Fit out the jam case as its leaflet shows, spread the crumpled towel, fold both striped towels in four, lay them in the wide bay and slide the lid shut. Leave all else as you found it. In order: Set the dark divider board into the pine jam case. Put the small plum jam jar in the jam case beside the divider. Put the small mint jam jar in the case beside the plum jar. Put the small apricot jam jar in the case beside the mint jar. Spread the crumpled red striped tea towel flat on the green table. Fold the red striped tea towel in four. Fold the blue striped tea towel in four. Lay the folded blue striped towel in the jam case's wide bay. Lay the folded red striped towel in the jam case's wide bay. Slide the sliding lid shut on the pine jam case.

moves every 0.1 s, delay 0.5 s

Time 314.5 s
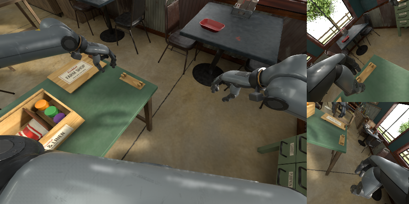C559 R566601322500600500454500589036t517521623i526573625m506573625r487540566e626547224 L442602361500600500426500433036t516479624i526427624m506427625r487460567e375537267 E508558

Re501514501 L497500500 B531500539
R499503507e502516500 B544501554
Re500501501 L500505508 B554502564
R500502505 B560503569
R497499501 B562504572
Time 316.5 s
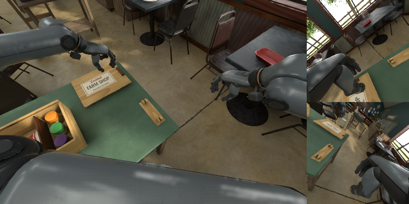C559 R566600322500600500454500589036t517521623i526573625m506573625r487540566e625538226 L442601362500600500426500433036t517479624i526427624m506427625r487460567e377537273 E508558

E502500
E516496
E544490
E579482
E608476
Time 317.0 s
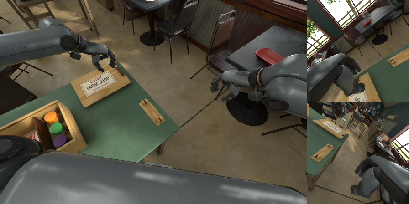C559 R566601322500600500454500589036t517521623i526573625m506573625r487540566e625538226 L442601362500600500426500433036t517479624i526427624m506427625r487460567e377537272 E508558

E623472
E620473
E600477
E565485
hold
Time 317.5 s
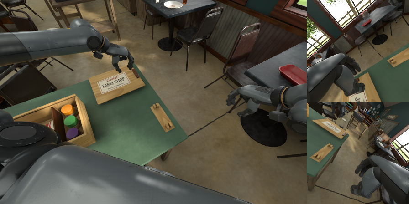C556 R583601305500600500474500596036t517521623i526573625m506573625r487540566e621539199 L470602369500600500414500450036t517479624i526427624m506427625r487460567e388538295 E520555

hold
hold
hold
hold
hold
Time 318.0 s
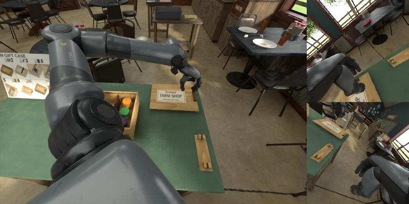C549 R609604250500600500527500596036t517521623i526573625m506573625r487540566e588541138 L545605362500600499400500501036t517479624i526427624m506427625r487460567e436540341 E550548

L507506508500501501500
L516512518500501502500
L525519529500502504500
L532524537501502505500
L537527541501502505500
L538528542502503505500
L536527540502503505500
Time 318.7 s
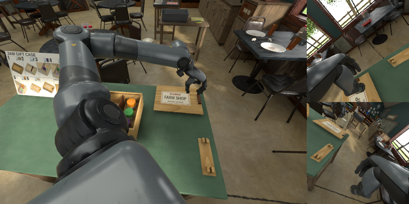C549 R610604247500600500529500596036t517521623i526573625m506573625r487540566e586542136 L550606363500600500400500504036t517479624i526427624m506427625r487460567e441542343 E552548

L533526538502503505500
L525528529502502503500
L515533517e537511490
L506532508
L501526504501500500500
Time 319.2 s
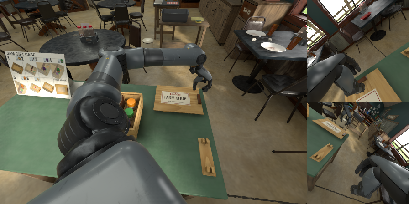C549 R610604247500600500529500596036t517521623i526573625m506573625r487540566e585541136 L566618381491600500401491508036t517479624i526427624m506427625r487460567e465560349 E552548

L499517501
hold
L500501500
hold
hold
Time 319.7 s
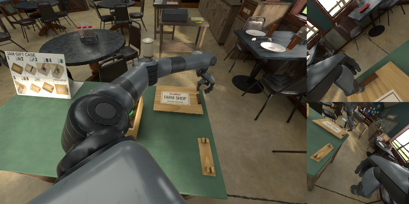C549 R610604247500600500529500596036t517521623i526573625m506573625r487540566e585541136 L577635394486599501402486511036t517479624i526427624m506427625r487460567e491568345 E552548

L500507499
L500517498
L500522497
L501520498
L500517499
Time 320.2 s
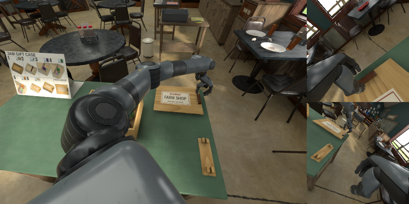C549 R610604247500600500529500596036t517521623i526573625m506573625r487540566e585541136 L577639394486599501402486511036t517479624i526427624m506427625r487460567e493570344 E552548

L500515500
L499511500
hold
hold
hold
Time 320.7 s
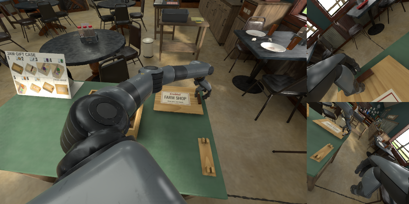C549 R610604247500600500529500596036t517521623i526573625m506573625r487540566e585542136 L577648393486599501402486511036t517479624i526427624m506427625r487460567e495573342 E552548

Lt500496500i500503500m500503500
Lt500495500i500504500m500505500
Lt500495500i500504500m500505500
Lt500496500i500504500m500505500
Lt500496500i500504500m500505500
L500500500t500496500i500504500m500505500
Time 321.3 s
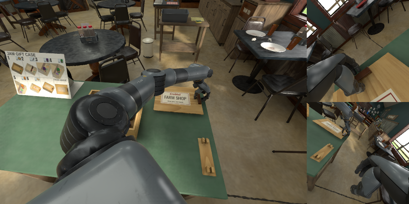C549 R610604247500600500529500596036t517521623i526573625m506573625r487540566e586541136 L577652393486599501402486511036t517479624i526427624m506427625r487460567e498575341 E552548

Lt500496500i500504500m500499500
Lt500501500i500504500
Lt500501500i500504500
Li500505500
Li499505500
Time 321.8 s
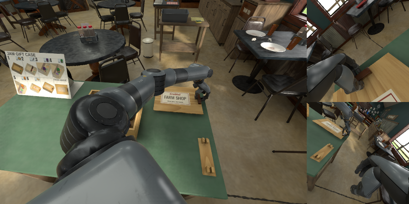C549 R610604247500600500529500596036t517521623i526573625m506573625r487540566e585541136 L577652393486599501402486511022t517472624i525434624m506434625r487460567e497575341 E552548

Lt500498500i500502500m500501500
Lt501485496i500506498m500507498r500500499
Lt503473491i499512495m500512495r500500497
Lt504466486i499517493m500515493
Lt504468487r500500497
Li499518493m500515494r500500497
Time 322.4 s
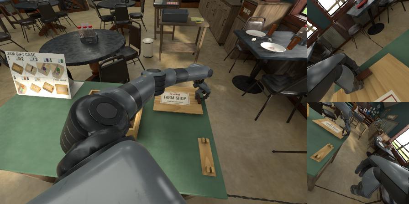C549 R610604247500600500529500596036t517521623i526573625m506573625r487540566e585541136 L577652393486599501402486511022t516473624i525438625m506432625r487460567e498575341 E552548

Lr500500497
Lr500500497
R499501502500499500500 L500497500
R496505509502494501500 L500486500t505468486r500499497
R491509518505489501500 L500472499
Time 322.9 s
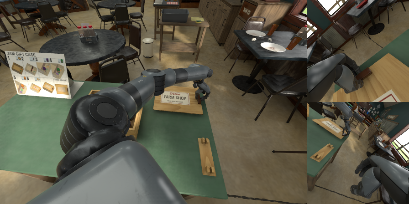C549 R610604247500600500529500596036t517521623i526573625m506573625r487540566e586542136 L577652393487599501401487511016t516469623i525439625m506436624r487460563e497575341 E552548

R486514527507483502500 L497463492e474482514
R483517532508479503500 L494461482r500499498
R481518536509478503500 L489470471
R481518537510477502500 L486479462
R482519536510477502500 L484485458499499502500
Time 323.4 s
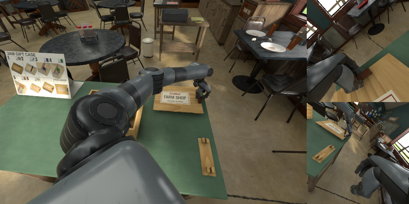C549 R609606249499600502523498597036t517521623i526573625m506573625r487540566e587545136 L577648393487599501401487511016t516470623i525439625m506436624r487459559e496575342 E552548

R483519536510478503500 L485486457
R483519536510478503500 L485487457
R483519536510477502500 L485486458499500502500e477485501
R483519536509477502500 L485486458e480485500
R483518535509478502500 L485487459e482487499
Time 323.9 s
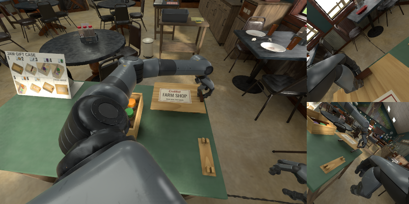C549 R599615268491598515485483597036t517521623i526573625m506573625r487540566e595570147 L572633380487599502401487511016t516470623i525439625m506436624r487458557e477567348 E552548

R484516533509480502500 L484491460499500502500e482489498
R487514528507483502500 L484498465
R490510519505488501500 L488509479
R494506512504493501500 L492517493
R498503505502497500500 L497512499
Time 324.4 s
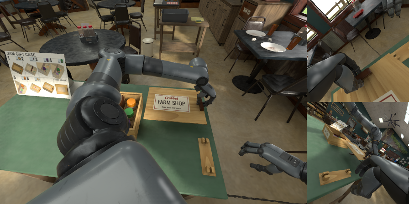C549 R590626288477594525448467579036t517521623i526573625m506573625r487540566e598587169 L564626357486599501402485510016t516470623i525439625m506436624r487458557e461560349 E552548

R500501501500499500500 L499504500500500502500
hold
hold
L500499499
hold
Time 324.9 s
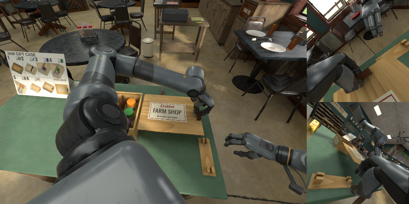C549 R584631300468590528433457560036t517521623i526573625m506573625r487540566e597595188 L557629345485599501402485510016t516470623i525439625m506436624r487458556e454558348 E552548

hold
L498499500
L496499500501500501500
L495499500
L495499500501499500500
L496499500
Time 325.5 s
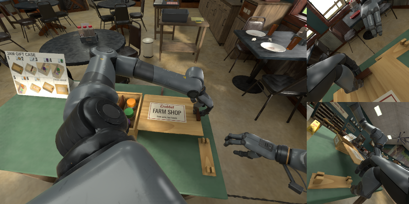C549 R584631300468591528432458560036t517521623i526573625m506573625r487540566e597595188 L557629346484599501402484510016t516470623i525439625m506436624r487458556e454558348 E552548

L496499500501500501500
hold
Lm500515492r500499500
hold
hold
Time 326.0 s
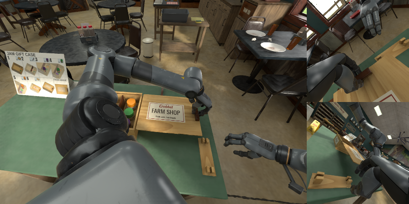C549 R584631300468591528432458560036t517521623i526573625m506573625r487540566e597595188 L556629346485599502402484509016t516470623i525439625m506436624r487458556e452557347 E552548

hold
hold
hold
L501499499
hold
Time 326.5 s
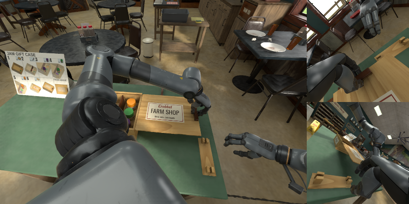C549 R584631300468591528432458560036t517521623i526573625m506573625r487540566e597595188 L555629346485599503402484509016t516470623i525439625m506436624r486457556e451557347 E552548

hold
hold
hold
L499499500499500500500
hold
L499499500
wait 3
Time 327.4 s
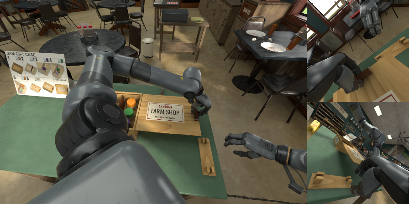C549 R584631300468591528432458560036t517521623i526573625m506573625r487540566e597595188 L555629346485599502402485509016t516470623i525439625m506436624r486457556e451557347 E552548

hold
hold
hold
L500499500500500502500
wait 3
L499499499500501501500
hold
hold
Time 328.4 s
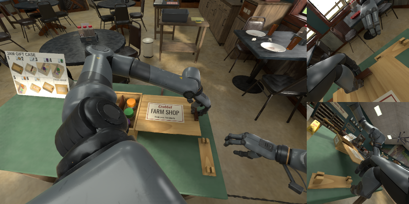C549 R584631300468591528432458560036t517521623i526573625m506573625r487540566e597595188 L555629346485599501402485509016t516470623i525439625m506436624r486457556e451557347 E552548

L500499500
hold
hold
hold
hold
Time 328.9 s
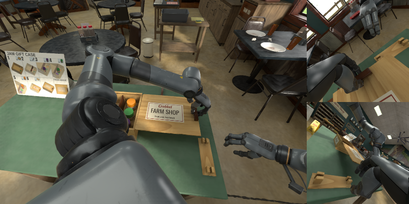C549 R584631300468591528432458560036t517521623i526573625m506573625r487540566e597595188 L554629346485599501402485510016t516470623i525439625m506436624r486457556e451556347 E552548

L499499499
hold
L498499499
hold
L498499500
L497499500t506468486i499517493m500516492
L495499500
L495499500
L500499500
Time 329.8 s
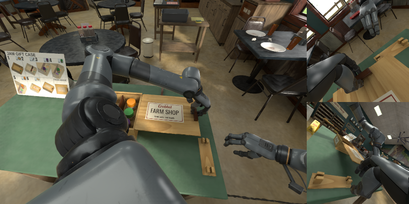C549 R584631300468591528432458560036t517521623i526573625m506573625r487540566e597595188 L554629346485599501402485510016t516470623i525439625m506436624r486457556e451556347 E552548

L501499500
hold
hold
hold
hold
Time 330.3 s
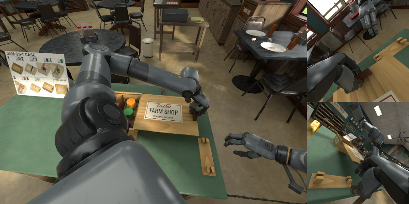C549 R584631300468591528432458560036t517521623i526573625m506573625r487540566e597595188 L552629346485599501402485510016t516470623i525439625m506435624r486457556e449555347 E552548

hold
L502500499500499501500
L504500499
L504499499
hold
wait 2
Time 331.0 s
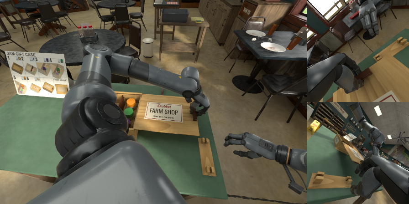C549 R584631300468591528432458560036t517521623i526573625m506573625r487540566e597595188 L553629346485599501402485510016t516470623i525439625m506436624r486457556e450556347 E552548

hold
L499499501
L500498502499501502500
L500498502
hold
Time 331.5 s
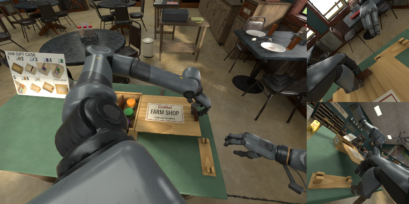C549 R584631300468591528432458560036t517521623i526573625m506573625r487540566e597595188 L554629345485599501402485509016t517470623i525439625m506436624r486457556e451557347 E552548

L500499500
hold
hold
hold
hold
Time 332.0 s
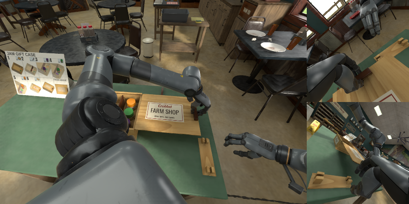C549 R584631300468591528432458560036t517521623i526573625m506573625r487540566e597595188 L554629346484599500402484510016t517470623i525439625m506436624r486457556e451556347 E552548

hold
L499500500
L498501500
hold
L498499499
L497499500
L496500500
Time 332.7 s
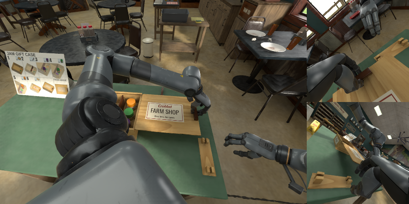C549 R584631300468591528432458560036t517521623i526573625m506573625r487540566e597595188 L554629346484599500402484510016t517470623i525439625m506436624r486457556e451556347 E552548

L495499500
L494499500
L493499501
L492500501
L500499500
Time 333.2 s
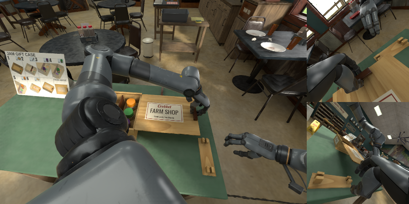C549 R584631300468591528432458560036t517521623i526573625m506573625r487540566e597595188 L553629346484599500402484510016t517470623i525438625m506436624r486457556e450556347 E552548

hold
L502499500
hold
hold
L501499499
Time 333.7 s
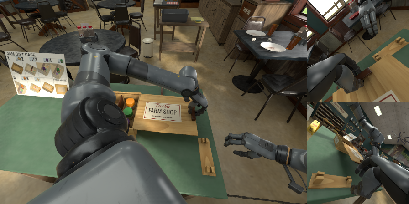C549 R584631300468591528432458560036t517521623i526573625m506573625r487540566e597595188 L551629346484599500402484511016t517469623i525439625m506435624r486457556e448555347 E552548

R500500499
L503499500
L504499500t504469487
L503499499
L501499499
hold
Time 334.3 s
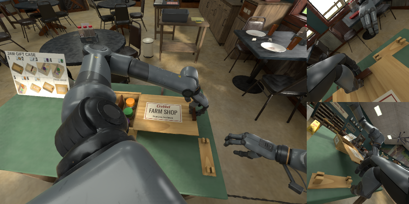C549 R584631300468591528432458560036t517521623i526573625m506573625r487540566e597595188 L552629346484599500402484511016t517470623i525439625m506436624r486457556e450556347 E552548

hold
L500499501
L499499503500499501500
L499499504
L499499504500499501500
L500499503500499501500
L500499502
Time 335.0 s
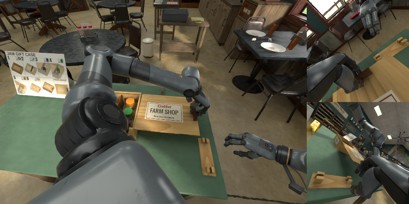C549 R584631300468591528432458560036t517521623i526573625m506573625r487540566e597595188 L553629346484599500402484510016t516470623i525439625m506436624r486457556e451556347 E552548

L500499500500499501500
hold
hold
hold
hold
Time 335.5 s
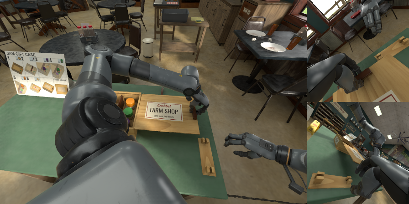C549 R584631299468591528432458560036t517521623i526573625m506573625r487540566e597595188 L553629348484599500402484509016t516470623i525439625m506436624r486457556e450556347 E552548

L500499500501500501500
hold
hold
hold
hold
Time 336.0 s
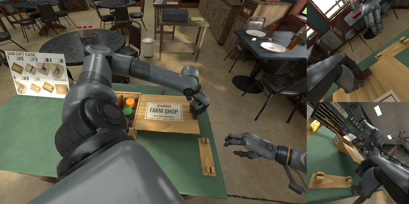C549 R584631300468591528432458560036t517521623i526573625m506573625r487540566e597595188 L553629348484599499402484508016t516470623i525439625m506435624r486457556e450556347 E552548

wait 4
L499499500
hold
L498500500
hold
L498499500
L497499499
L496499499
L496499500
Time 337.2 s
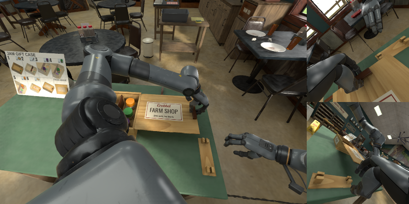C549 R584631300468591528432458560036t517521623i526573625m506573625r487540566e597595188 L553629348484599500402484508016t516470623i525439625m506436624r486457556e450556347 E552548

L495499501
L494499500
L494499500
L494499500
L494499500
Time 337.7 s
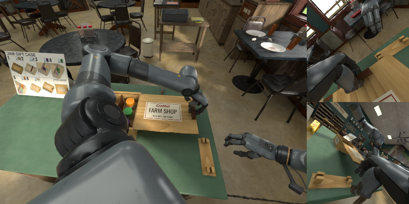C549 R584631299468591528432458560036t517521623i526573625m506573625r487540566e597595188 L552630348484599500402484508016t516470623i525439625m506436624r486457556e449555347 E552548

L495499500
L497499500
hold
hold
L498499500t504468486m500514494
